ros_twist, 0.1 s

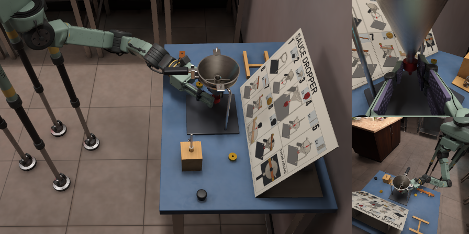R 902 48 962, 97 -23 -11, -23 -97 1, 27. Base. Camera 1182 -679 1859, -30 53 -79, 88 47 -3

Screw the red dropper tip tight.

twist: {linear: {x: -0.001, y: -0.005, z: 0.000}, angular: {x: -0.01, y: 0.03, z: 0.05}}
gripper: {position: 0.020}
cmd_vel: {linear: {x: 0.000, y: 0.000}, angular: {z: 0.00}}
